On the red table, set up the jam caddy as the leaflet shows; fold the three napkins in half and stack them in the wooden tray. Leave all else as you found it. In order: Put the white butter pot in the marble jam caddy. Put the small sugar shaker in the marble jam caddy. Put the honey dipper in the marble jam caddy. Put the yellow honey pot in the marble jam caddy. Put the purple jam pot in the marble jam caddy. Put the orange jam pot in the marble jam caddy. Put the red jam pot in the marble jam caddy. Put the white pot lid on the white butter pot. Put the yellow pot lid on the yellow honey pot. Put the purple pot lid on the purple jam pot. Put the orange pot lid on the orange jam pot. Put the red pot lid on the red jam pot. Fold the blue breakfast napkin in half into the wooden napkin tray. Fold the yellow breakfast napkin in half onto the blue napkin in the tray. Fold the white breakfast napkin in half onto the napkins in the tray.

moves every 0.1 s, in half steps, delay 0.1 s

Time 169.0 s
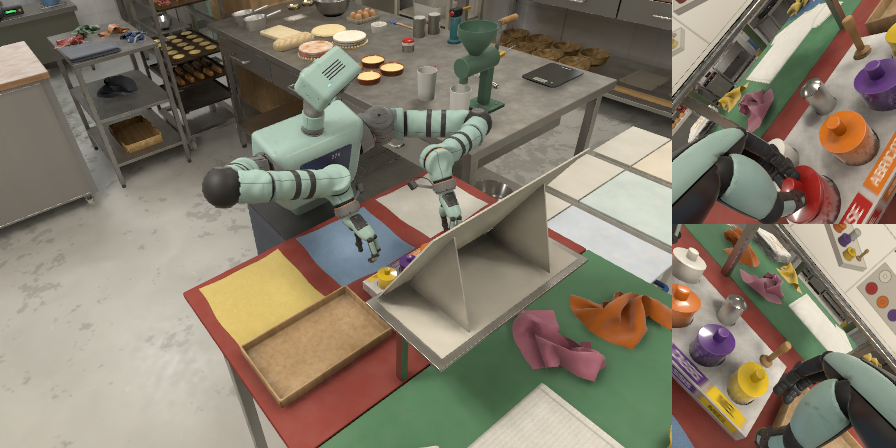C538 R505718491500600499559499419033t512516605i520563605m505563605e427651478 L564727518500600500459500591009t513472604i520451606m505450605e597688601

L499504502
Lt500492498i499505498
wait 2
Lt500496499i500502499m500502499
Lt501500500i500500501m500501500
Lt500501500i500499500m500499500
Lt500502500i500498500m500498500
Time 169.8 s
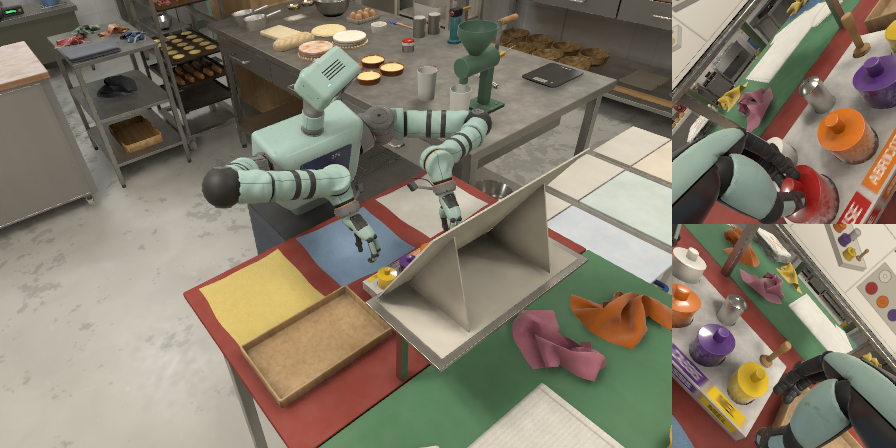C538 R505718491500600499559499419033t512516605i520563605m505563605e427651478 L564728518500600500459500591011t513473604i520450606m505449605e597689601

Lt500502500i500498500m500497500
Lt500503500i500497500m500497500
Lt500508500i500490500m500492500
Lt500508500i500488499m500491500
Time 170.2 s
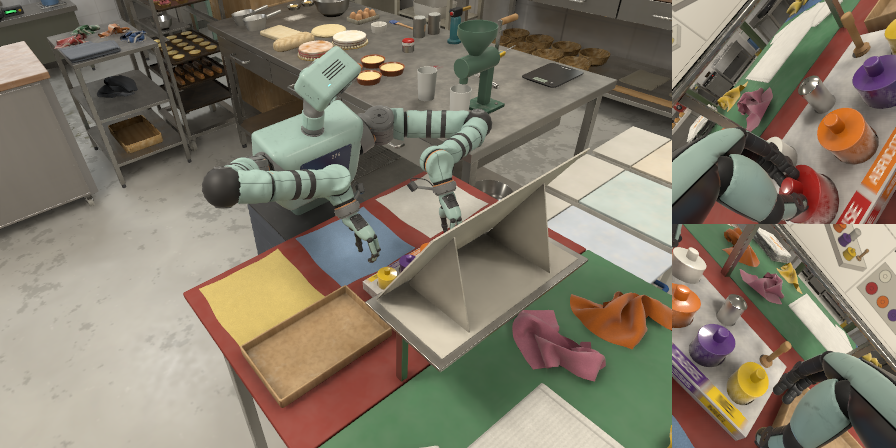C538 R505718491500600499559499419033t512516605i520563605m505563605e427651478 L564728518500600500459500591020t513477604i520446606m505445605e597689601

Lt500507500i500491500
hold
hold
hold
hold
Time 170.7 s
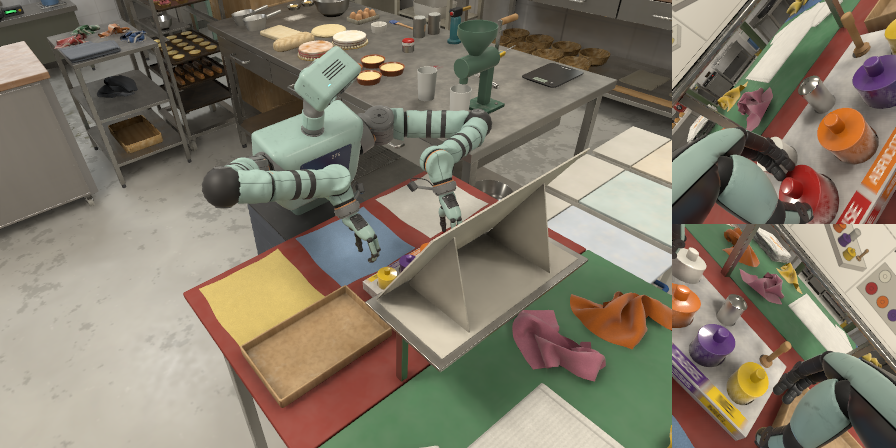C538 R505718491500600499559499419033t512516605i520563605m505563605e427651478 L564728518500600500459500591034t513484604i520437606m505438605e597689601

hold
L497488501
L496476502
L496464502
L491458504
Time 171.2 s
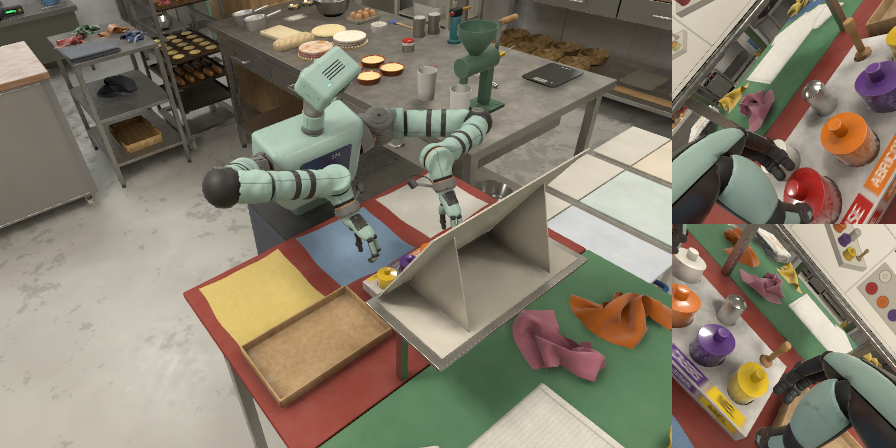C538 R505718491500600499559499419033t512516605i520563605m505563605e427651478 L564724518500600500459501591034t513484604i520437606m505438605e597686601

L473466510501490498500
L456476516500482500500
L453486517500480500500
L457492514502482501500
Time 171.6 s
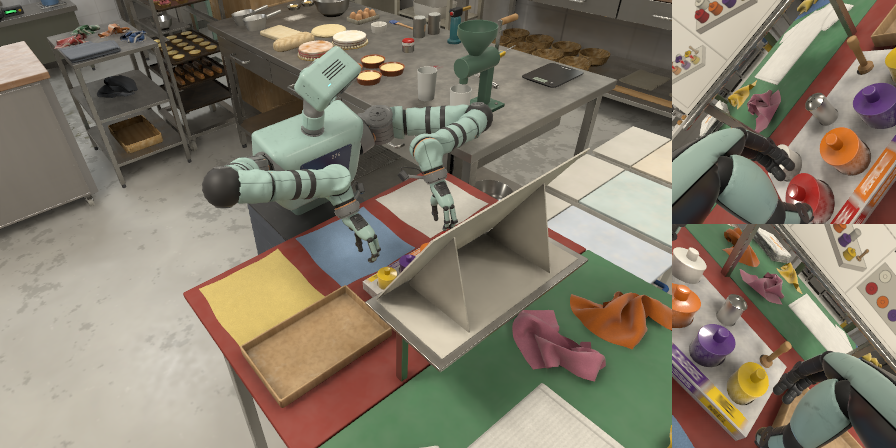C538 R505718491500600499559499419033t512516605i520563605m505563605e427651478 L556719521501600499449501586034t513484604i520437606m505438605e595680596

L465494512502488501500
L473494510500492500500
L482494508500492500500
L487496506
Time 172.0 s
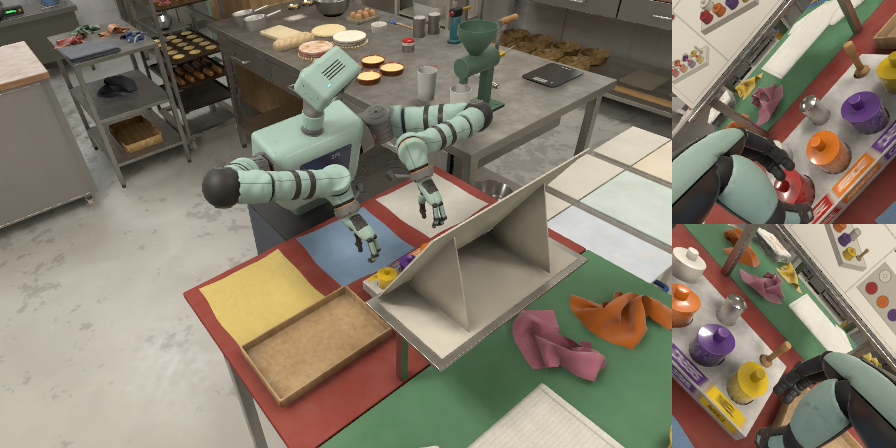C538 R505718491500600499559499419033t512516605i520563605m505563605e427651478 L550718523500600500442500581034t513484604i520437606m505438605e593676591

L492496502
hold
hold
L498498503500498500500
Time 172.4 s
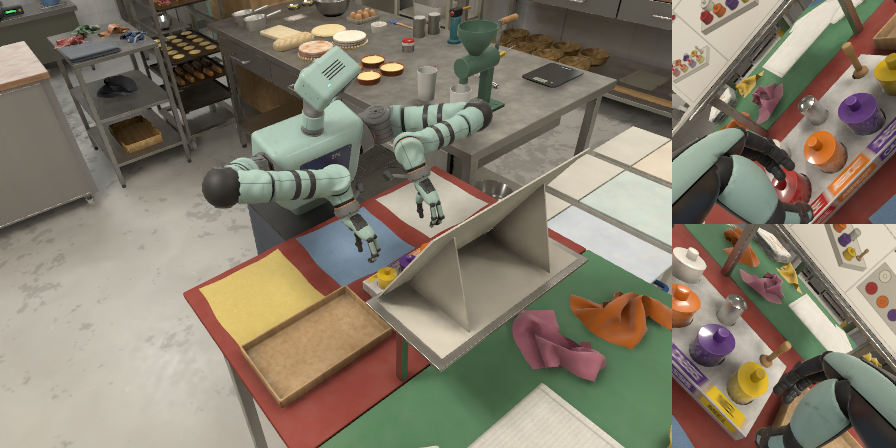C538 R505718491500600499559499419033t512516605i520563605m505563605e427651478 L549718523500600500442500581034t513484604i520437606m505438605e593675591

hold
hold
B499500500
B492499500
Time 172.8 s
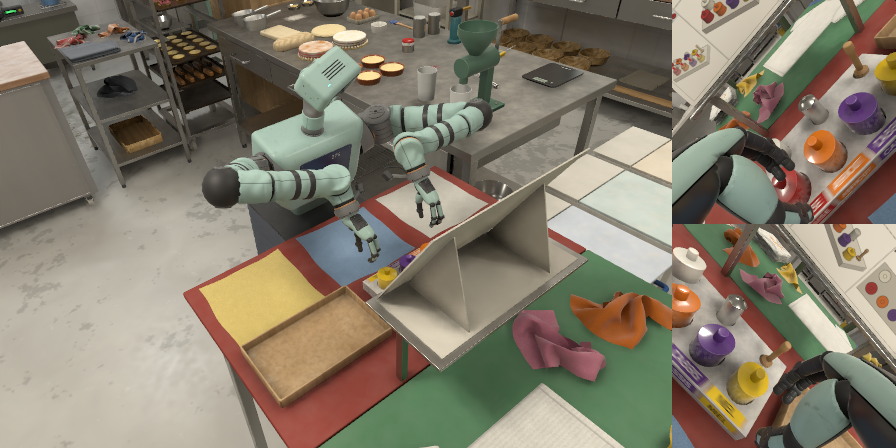C538 R505718491500600499559499419033t512516605i520563605m505563605e427651478 L549718523500600500441500581034t513484604i520437606m505438605e593675591

L499496502 B479496500
B465493500
B454491500
B447491500
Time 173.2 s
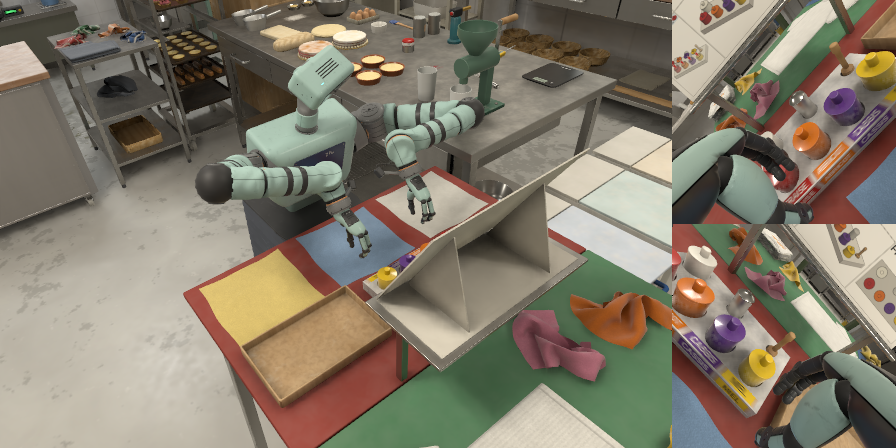C538 R495718501500600499559499419033t512516605i520563605m505563605e416650488 L539718533500600500441500581034t513484604i520437606m505438605e582675601

B446491500
B450491500
B458492500
B470494500
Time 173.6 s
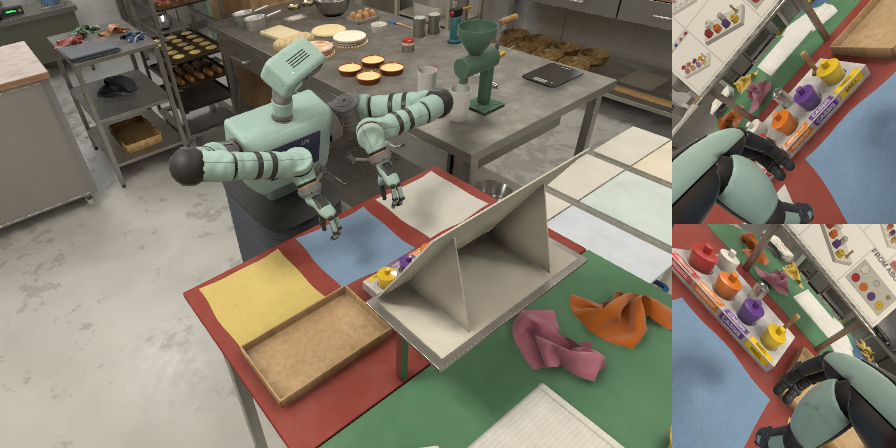C538 R478718517500600499559499419033t512516605i520563605m505563605e401651504 L522718549500600500441500581034t513484604i520437606m505438605e566675616

B484497500
hold
R505500499
hold
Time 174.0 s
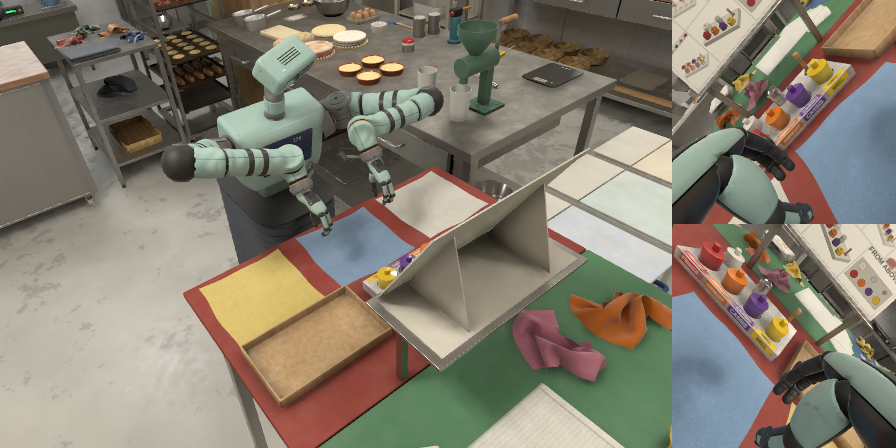C538 R476719519500600499559500419033t512516605i520563605m505563605e398651506 L520719551500600500441500581034t513484604i520437606m505438605e563676619

hold
hold
hold
hold
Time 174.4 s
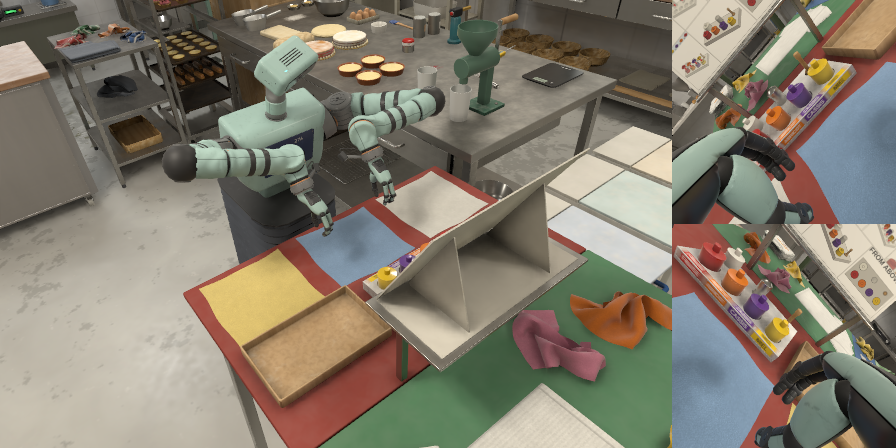C538 R475718520500600499559499419033t512516605i520563605m505563605e397651507 L519718552500600500441500581034t513484604i520437606m505438605e563675619

hold
hold
hold
Lt500501500i500499500m500499500
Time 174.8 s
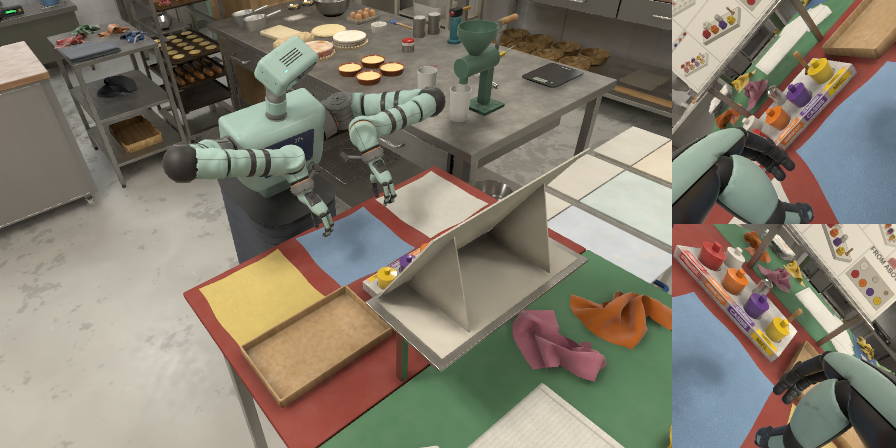C538 R475718519500600499559499419033t512516605i520563605m505563605e398651507 L520718552500600500441500581034t513484604i520437606m505438605e563675619

Lt500507501i499492501m500495501
Lt500517501i499482501m500486502
Lt500522500i498480500m499478501
Lt500520498i498483497m498479499
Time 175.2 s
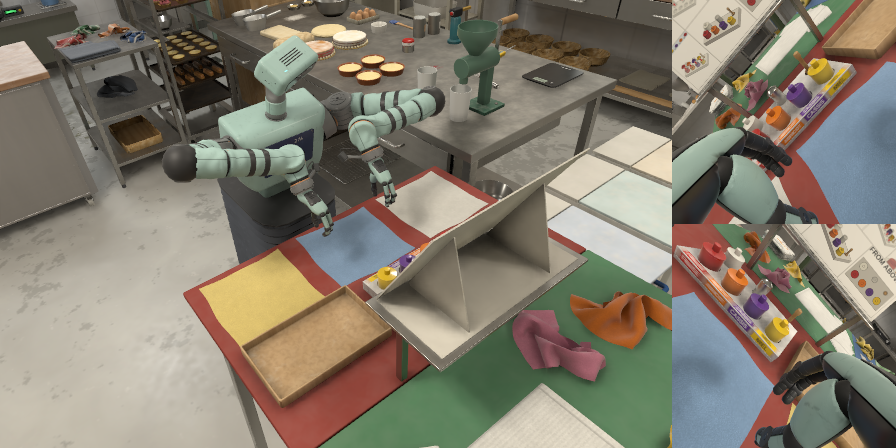C538 R475718519500600499559499419033t512516605i520563605m505563605e398651507 L520718552500600500441500581064t513499606i519420607m505424607e563675619

hold
hold
hold
Lm500499500
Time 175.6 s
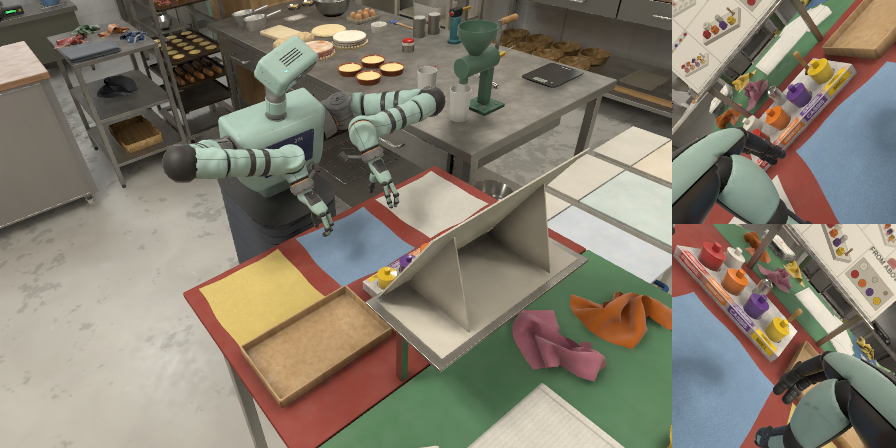C538 R475718519500600499559499419033t512516605i520563605m505563605e398651507 L520718552500600500441500581081t513511603i517415605m503411605e563675619

Rt500499500i500502500
Rt500493501i499509501m500505501
Rt500483501i499515501m499514502
Rt500477499i498521499m498522501
Rt501480497m498521499
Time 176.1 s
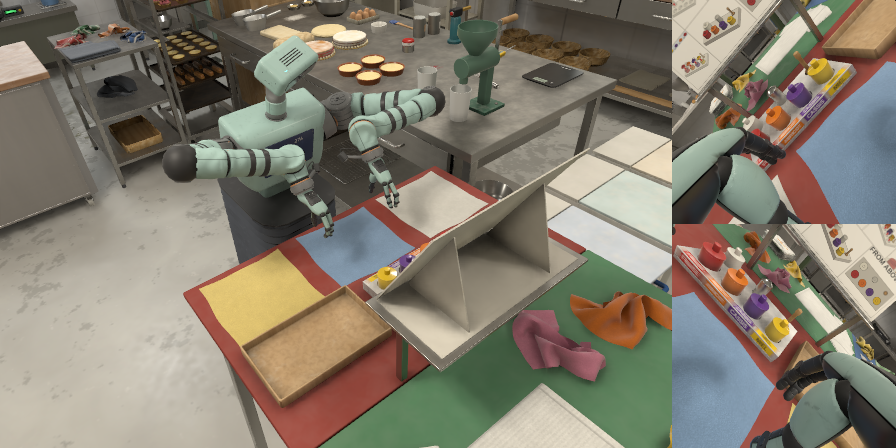C538 R475718519500600499559499419063t512501606i519578606m505576607e398651507 L520718552500600500441500581081t513511603i517415605m503411605e563675619

Ri499510498
Rt500495499i499505499
hold
Rm500501500
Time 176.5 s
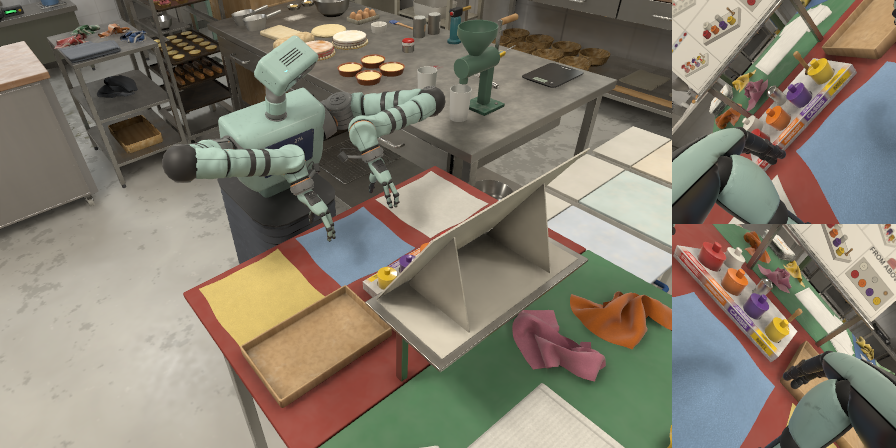C538 R475718519500600499559499419080t513490603i518589604m503589605e398651507 L520718552500600500441500581081t513511603i517415605m503411605e563675619

hold
R499498502t500502501i500498501m500498500 L499498502t500498501i500498500m500502500
R497504501m500498500 L497504501
R497510501500502500500t500505501i500498501m500497500 L498510499t500495501i500501500m500502500
R497516501t500502500i500498500m500499500 L498516496500502500500t500498501
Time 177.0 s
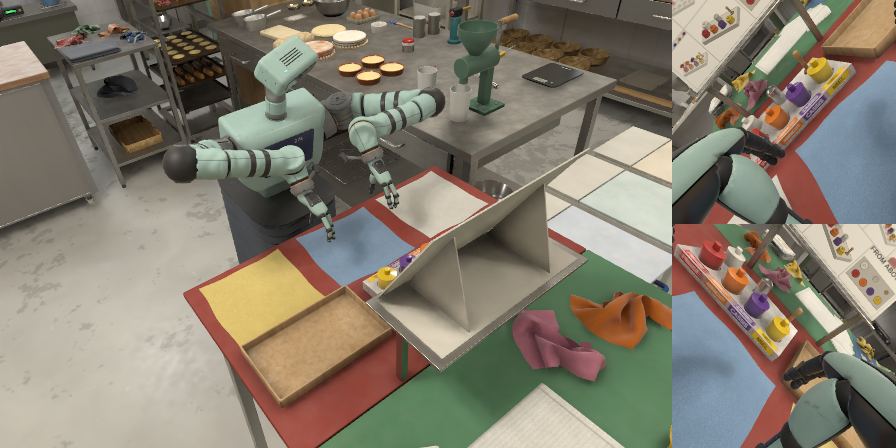C538 R475720519500600499559499419080t512492604i518587605m503587605e398651506 L520720551500600500441500581081t513509604i518414605m503412605e563676618

R497522501500502500500t500506501i500494501m500496500 L498520496t500495501i500504501m500502500
R496528500500502500500t500505500i500497500m500495500 L498526496500504500500t500499500i500502500
R495530501500504500500t500506500i500497499m500493500 L496530495t500494500i500507500m500507500
R495532501t500504500i500496498m500490500 L496532495498504499500t500490500i500509499m500512500
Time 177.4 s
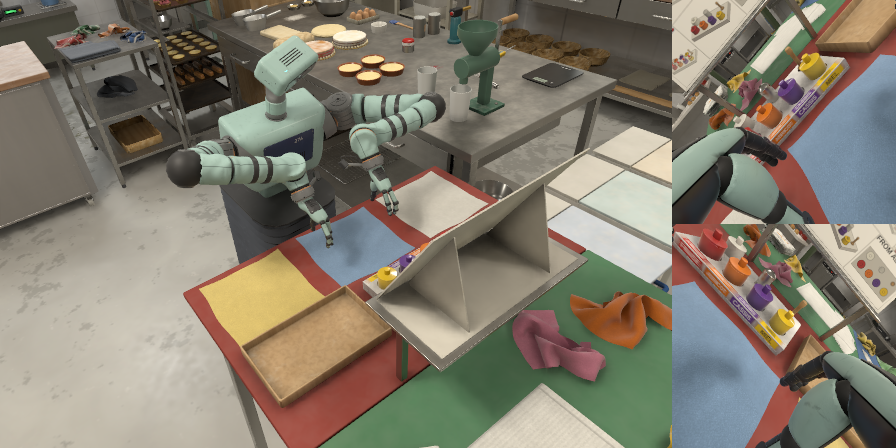C538 R475726519500600499557500418069t513499605i517580607m504582605e400654505 L519726550500600500443500582075t513505605i517419606m503415605e564681617

R496532500501504498500t500506500m500493500 L496532495t500490500i500510500m500512500
R497532501501504498500t500505500i500492499m500490500 L496532495500502500500t500492499i500504500m500512500
R497532501t500505500i500495500m500495500 L498532496500504500500t500498500i500505500m500505500
R497532501500502500500t500505500i500494500m500495500 L498532499t500497500i500504500m500504500
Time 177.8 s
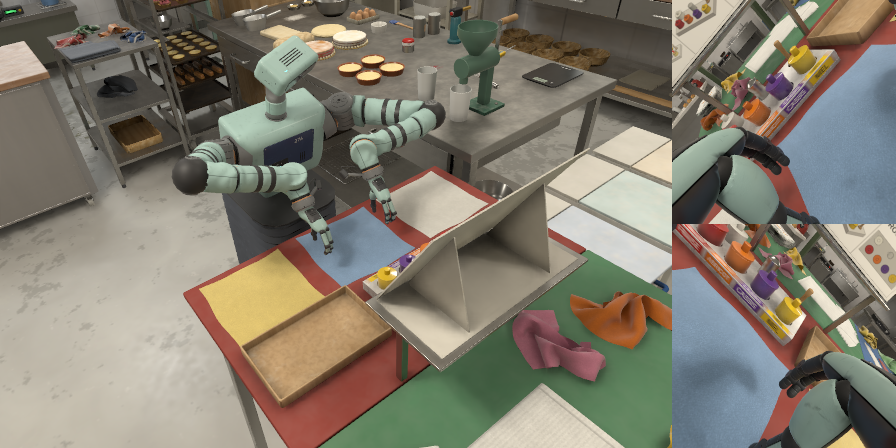C538 R474734519500600500555500417054t513504604i517572605m504571605e403659503 L519734549500600500445500584053t513494605i517428606m503430605e564687616

R497532501t500505500 L498532499t500499500i501500500m500501500
R497528501t500501500i500499500m500499500 L497528501t500495500i500501500m500502500
R497522501t500504500i500497500m500498500 L499522502t500500499i500501500m500501500
R498516503t500502500i501500500m500499500 L499516502t500500499i500501500
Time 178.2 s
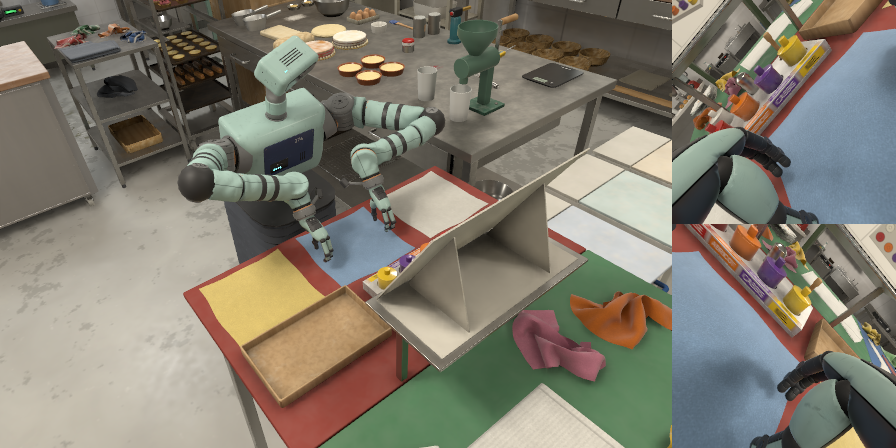C538 R474741519500600500555500416048t513508605i517569605m504569605e405663502 L519741548500600500446500584048t513491605i518430605m503431605e564692616

R498512503t500503500i500498500m500499500 L499512502t500495500i500504500m500502500
R499508502t500501500i500501500 L499508502t500498500i500501500m500500499
R499506502 L497504501m500499500
L497500501m500499500
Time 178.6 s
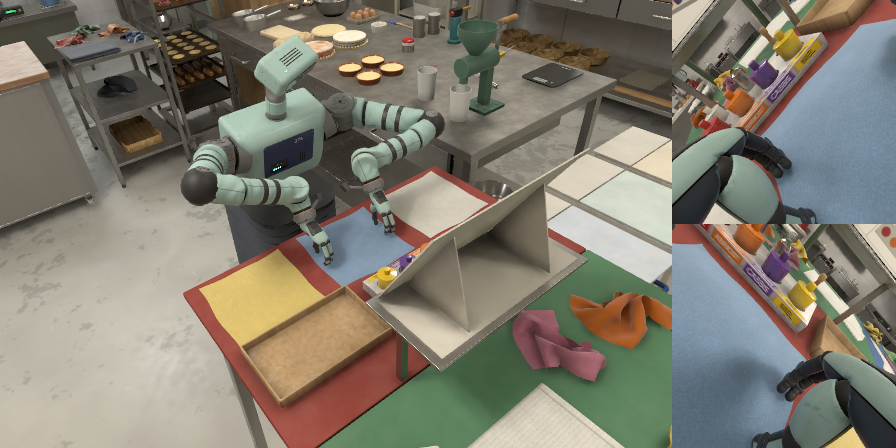C538 R474744519500600500555500416045t513510605i517568605m504568605e406664501 L519744548500600500446500584045t513489604i518432605m503432605e564694616

hold
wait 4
R501498503
hold
R499496502
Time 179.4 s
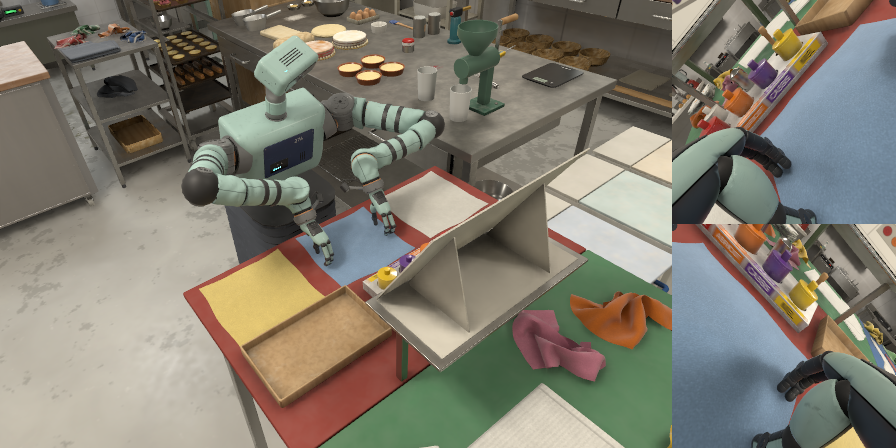C538 R474744519500600500555500416045t513510605i517569605m504568605e407665501 L519744548500600500446500584046t513490604i518432605m503431605e564694616

hold
L499498502
R499500502 L499500502
hold
R497500501 L499500502
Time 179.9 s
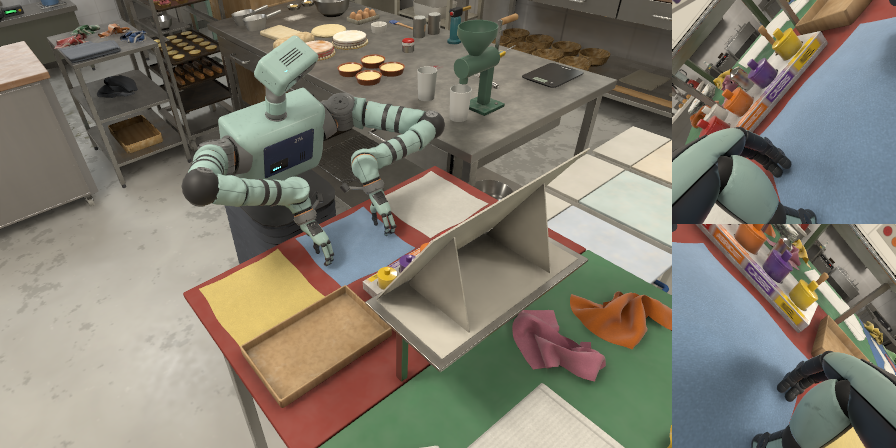C538 R474744519500600500555500416045t513510605i517569605m504568605e407665501 L519744548500600500446500584046t513490604i518432605m503431605e564695616

L499500502
R499500502 L497500501
L496500502
L498502503
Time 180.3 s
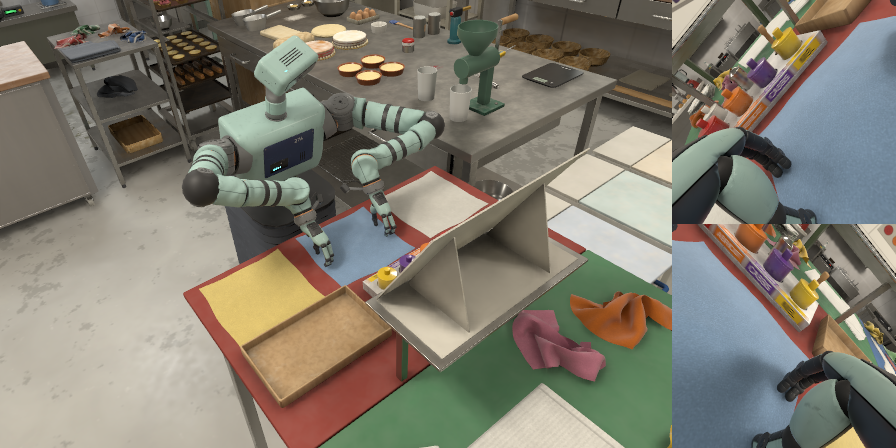C538 R474744519500600500555500416045t512510605i517569605m504568605e407665501 L519744548501600500446501584046t513490604i518432605m503431605e564695616

R499500502
R499502502
Rt500499500
Lt500501501
hold
Rt501499500 Lm501501501
Lt499502500
Rt501501500i500498500m500498500 Lt499500500i500502500m500503500
Rt501506500i500496500 Lt500494499i500504499
Rt501513499i500492500m500496500 Lt500487498i500508499m500505499
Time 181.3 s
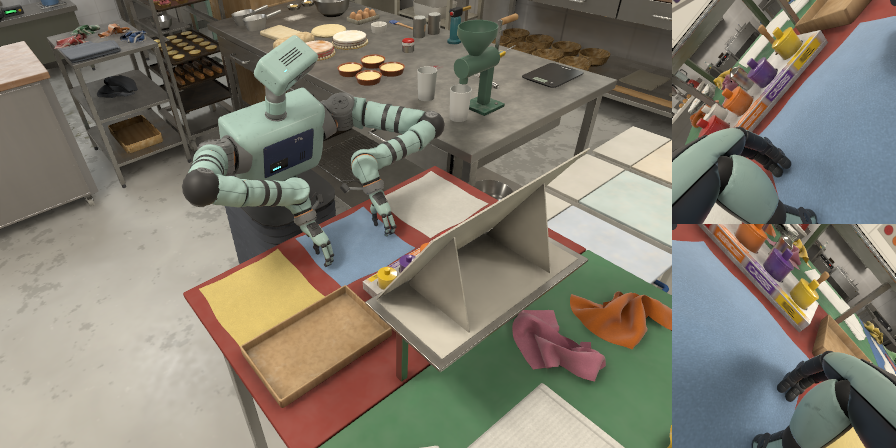C538 R474745519500600500555500416045t512510604i517568605m503568605e407665501 L519744548501600500445501584045t513489605i518432605m503431605e564695616

Rt501518498i500490499m500494500 Lt501482497i500511499m500507499
Rt502519496i500489498m500493499 Lt501484497i500509499m500508499
Rt501515497i500491498m500492499 Lt501491498i500506499m500508499
Rt500506498i500496499 Lt500498500i500502500
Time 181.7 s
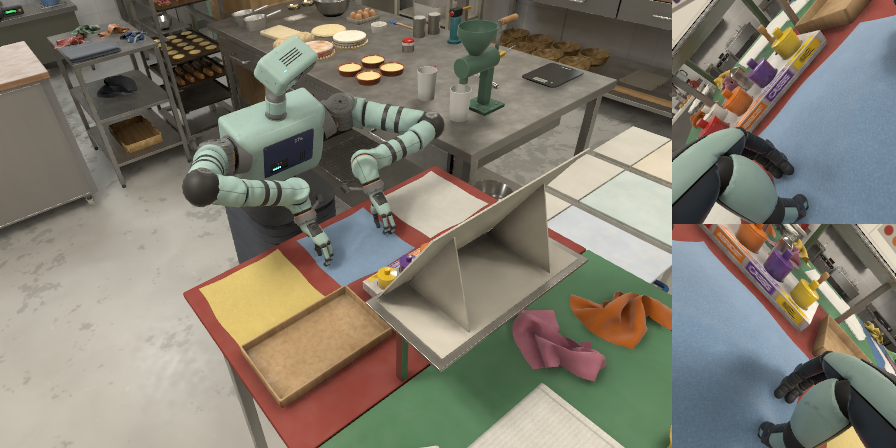C538 R474745519500600500555500416020t514527602i517556604m503565605e407665501 L519745548501600499446501584022t514472602i518444604m503434605e564695616

Rt500498501i500500501m500495500 Lt499504501i500499500m500505500
Rt499490503i500506502m500498501 L496502502t499509502i500495501m500503500
R496502502t499486503i500508502m500500501 Lt499512502i500493501m500501501
Ri500507501m500500501 L498502503
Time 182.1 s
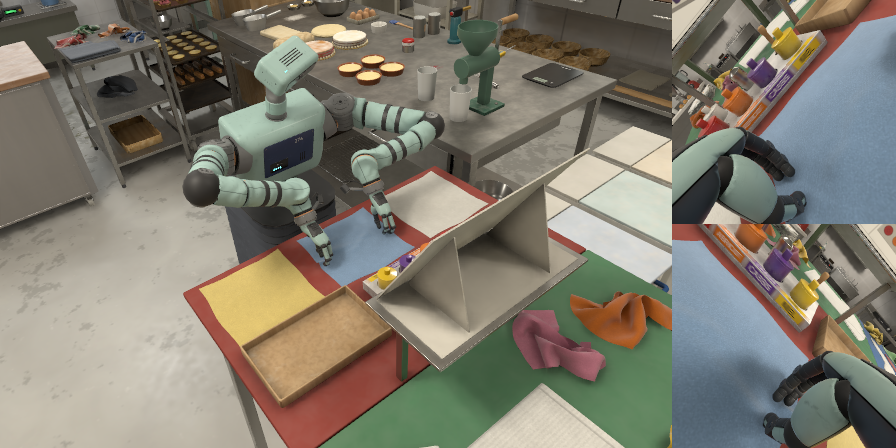C538 R474745519500600500555499416022t513525603i517557605m503563605e407665501 L519745548501600499446501584025t513476603i518442604m503436604e563695616

Rt500492501i500506501 Lt500508501i500495501
Rt500493501i500505500 Lt500507501
Rt500493501i501505500 Lt500507501i500499500
Rt500495501i501502500m500497500 Lt500502501i500501500m500503500
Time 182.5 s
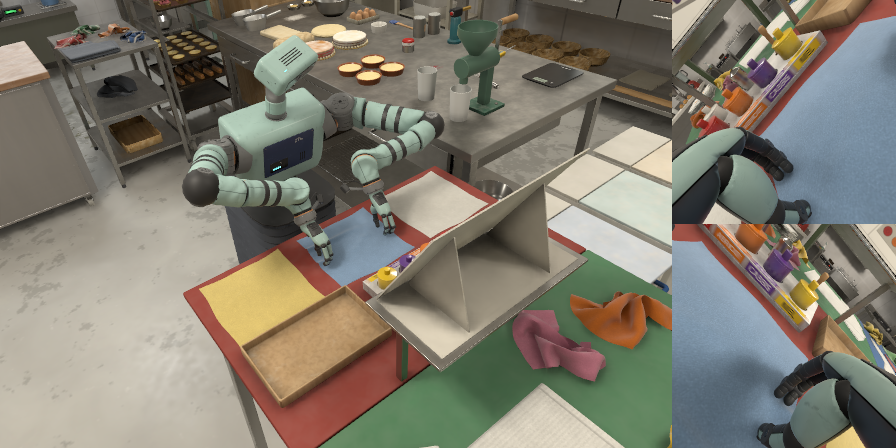C538 R474744519501600500555499416030t513519604i517562605m503563605e407665501 L519744548501600499446501584033t513482604i518438605m503436605e564695616

Rt500498500m500499500 Lt500498500i500502500m500501500
Rt500504500i500496500m500499500 Lt500491498i500506499m500503499
R498502503t501509498i499493499m500497499 Lt501485497i500510498m500505499
Rt501514497i499489498m500495499 Lt501482495i500511497m501507498
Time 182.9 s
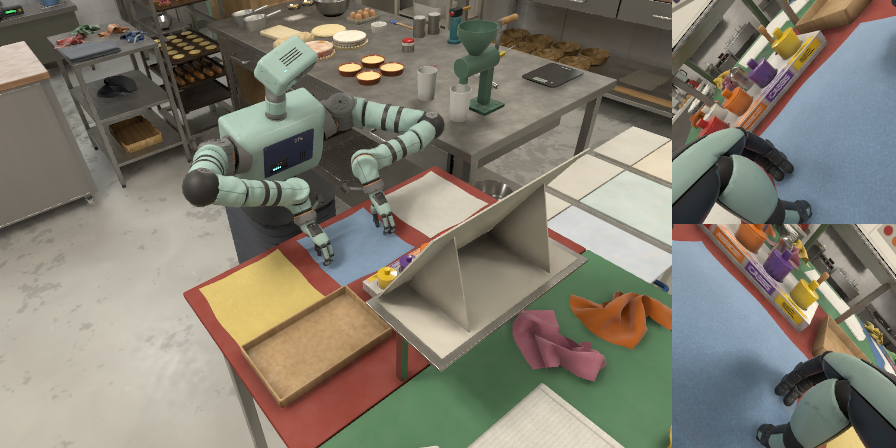C538 R474744519500600500555500416030t513520604i518563605m503562605e407665501 L519744548501600500446501584028t513479604i518441605m503436605e564695616

Rt502522493i499485496m500492498 Lt502480493i500513496m501510498
Rt502521492i499483495m500491498 Lt501490497i500507499
R496502502m500492498 Lt499514505i500493503m500497502
Rt498485506i501507503m500501502 L495502504t499510504i500496502m500498501
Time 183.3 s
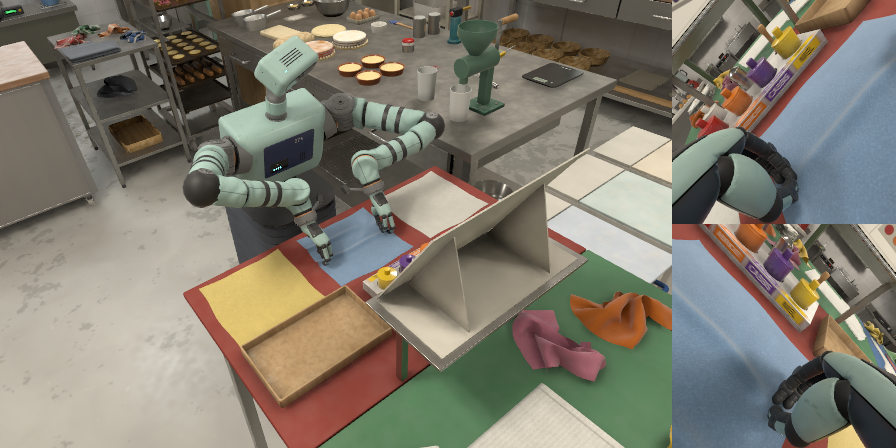C538 R474745519500600500555500416000t514541598i517548602m503555603e407665501 L519745548501600500446501584001t514461599i518452603m504443603e564695616

Rt498484506i501508503 Lt499513504i500494502m499499502
R499502502t499491504i501504502m500502502 Lt499507502m500502502
Rt500503499i500499500m500499500 L500504500m500503501
Rt500501500i500499500 L500506500t500503501m500501501
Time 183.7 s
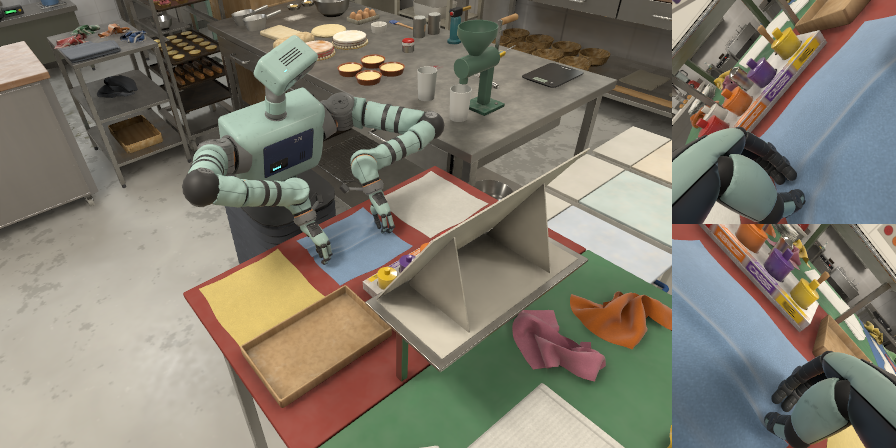C538 R474745519500600500555499416010t513531603i518552604m503555604e407665501 L519744548501600499446501584016t513472603i518447605m503442605e563695616

Rt500500501i500501501m500500501 Lt500498500i500501500
Rt500498501m500501501 Lt500493498i500504499m500501499
Rt500497501i500502501
R500504500t500499500i500501500 L499504502t501491498i500505499m500502500
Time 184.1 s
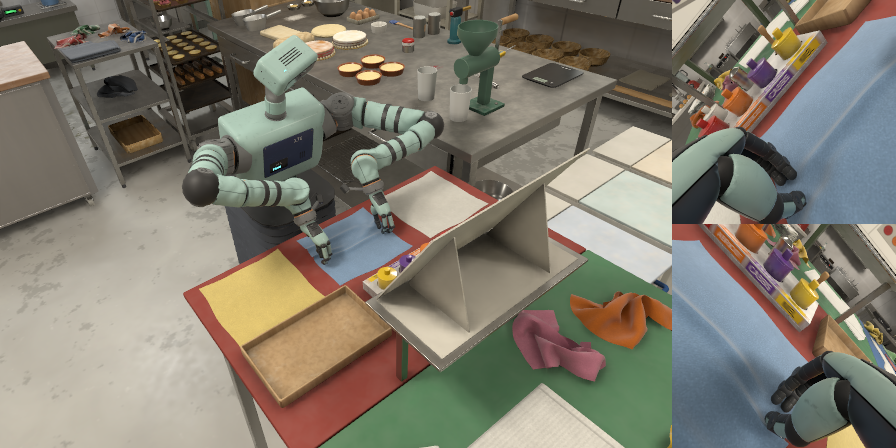C538 R474745519501600500555499416009t513531603i517552604m503554604e407665501 L519745548501600500446501584014t513472603i518449604m503443604e563695616

R500502500t500503499i500498499m500499500 Lt502484495i500508497m500505499
Rt501507498i500496499m500498500 Lt503478490i499513495m500508498
Rt502515494i500491497m500495498 Lt502480489i499514494m500509497
Rt503523490i499487495m500492498 Lt502485492i499512495m500507498
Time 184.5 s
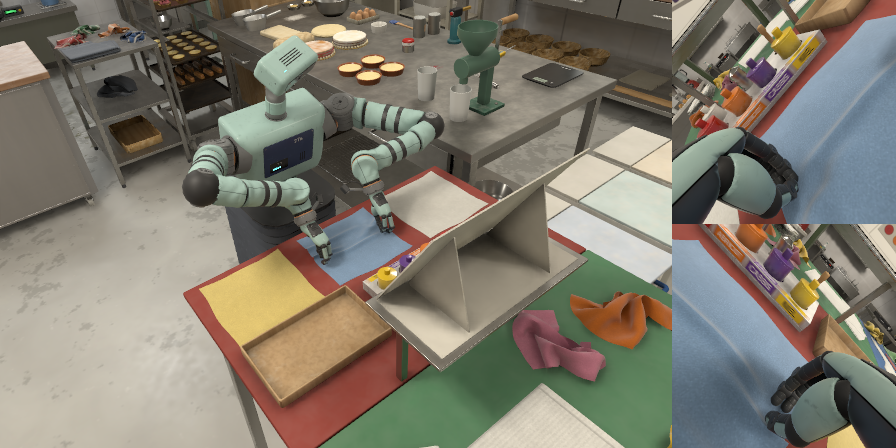C538 R474745519500600500555500416000t514537601i517547603m503553604e407665501 L519745548500600500446501584000t513458599i517454603m503449602e563696616

R498496503t502516492 L499496502t500512505i500495502m500496503
Ri499489496 Lt502502502i500502500m500498502
Rt503512494i500487495m501497499 Lt503490496i500510496m500503500
Rt503512494m501497499 Lt504480489i500515493m500507497
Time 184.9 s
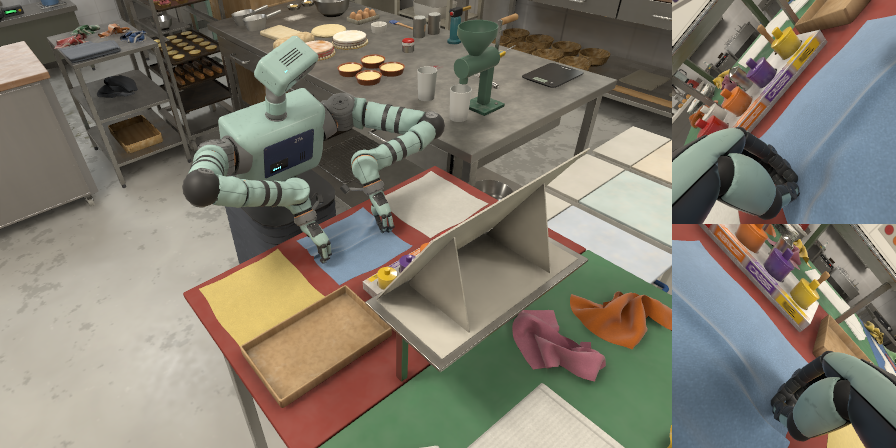C538 R474745519500600500555500416000t512543599i516547604m503547603e407665501 L519745548500600500446500584000t513461601i517454604m503450604e564695616

Rt503513494m500496499
Rt500485505i501504502m500504503 Lt500514505i500495502m500497503
R499492502 L499492502t500518507
R499486502m500504502 L499486502m500497502
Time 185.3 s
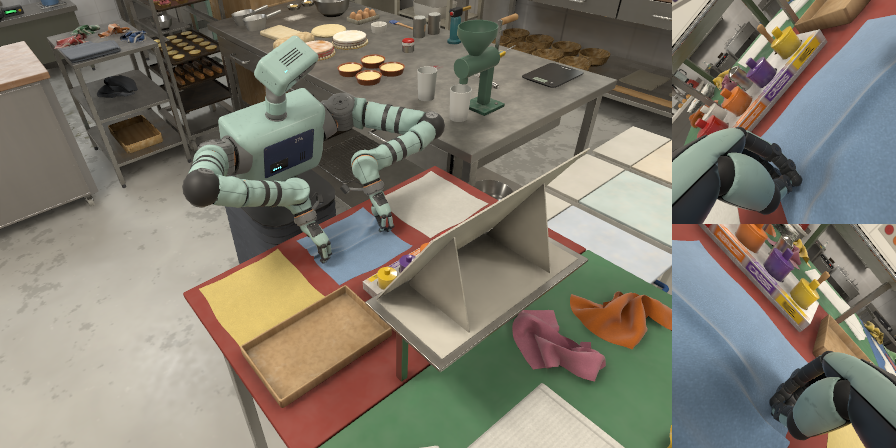C538 R474744519500600500555500416002t512534603i518549605m504549605e407665501 L519744548500600500446500584000t512462602i520453604m503451605e564695616

R499482502 L499482502i498496501
R499482502 L497482501
R497486501 L497486501
R499490502 L499490502t500501500
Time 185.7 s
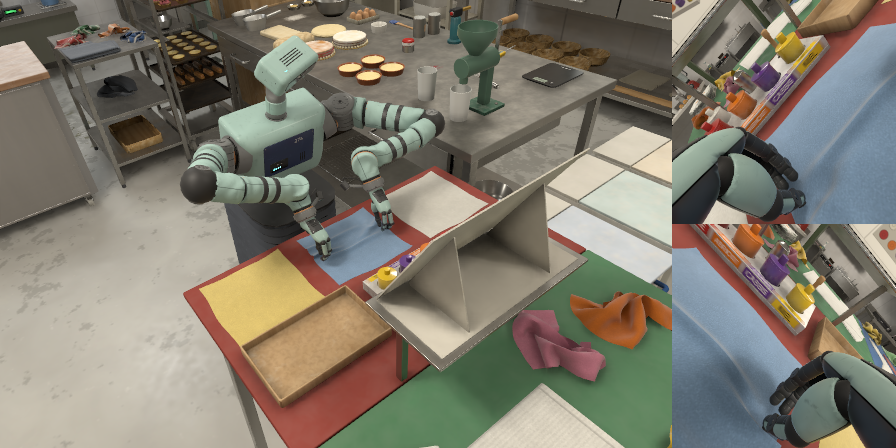C538 R474741519500600500555500416009t512528604i518551606m504551605e406663502 L519741548500600500446500584010t513471605i518449605m503450605e564693616

L499492502
R499496502
hold
hold
R496498502497500498500t500497500i500503500m500503500 L496498507497498498500t500503500i500497500m500496500
